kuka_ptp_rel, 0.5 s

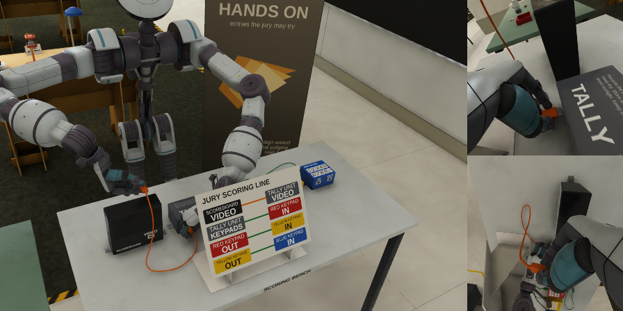R joints 104 70 -99 107 112 -49 147, 692 -261 312, 47 85 -22, -13 -18 -98, 0, tips 23 43 153, 24 71 155, 9 55 82. L joints 97 15 -122 64 -30 44 118, 716 -83 47, -23 -5 -97, -13 99 -2, 12, tips 21 -39 154, 30 -74 155, 5 -69 155. Torso joints 556. Base. Camera 1810 -552 1268, -70 41 -58, 47 88 6

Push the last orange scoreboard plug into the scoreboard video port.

R: PTP_REL {A1 0.05, A2 0.08, A3 0.00, A4 0.15, A5 -0.08, A6 0.01, A7 0.10}
R: GRIP(0.2)
L: PTP_REL {A1 0.48, A2 0.70, A3 -0.41, A4 2.23, A5 -0.37, A6 -1.36, A7 0.67}
L: GRIP(0.0)
